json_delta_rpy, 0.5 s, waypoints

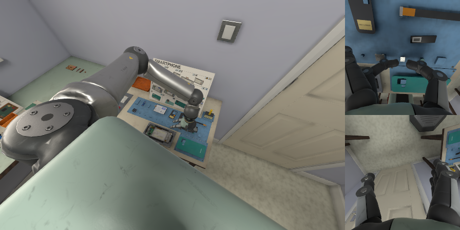R 396 -399 1214, 0 0 -100, 0 100 0, 126, tips 0 -75 145, 23 74 147, 0 74 147, -23 74 147. L 429 131 799, 0 0 -100, 18 -98 0, 14, tips 0 17 129, 23 -102 130, 0 -15 131, -23 -102 129. Base. Head 33 58. Camera 112 36 1502, 44 29 -85, 55 -84 0

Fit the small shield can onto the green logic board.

{"right": {"position": {"x": -0.3, "y": 0.8, "z": 0.4}, "rotation": {"roll": -0.1, "pitch": -0.1, "yaw": 0.0}}, "left": {"position": {"x": 0.6, "y": 0.3, "z": -9.0}, "rotation": {"roll": -0.1, "pitch": 0.0, "yaw": 0.0}, "grip": 0.09, "thumb": {"thumb_x": 0.0, "thumb_y": -2.0, "thumb_z": 0.0}, "index": {"index_x": 0.0, "index_y": 0.1, "index_z": 0.1}, "middle": {"middle_x": 0.0, "middle_y": 2.0, "middle_z": 0.0}, "ring": {"ring_x": 0.0, "ring_y": 0.1, "ring_z": 0.1}}, "base": {"forward": -0.2, "left": 0.1, "turn_left": 0.0}, "head": {"pan": -0.3, "tilt": -0.1}}
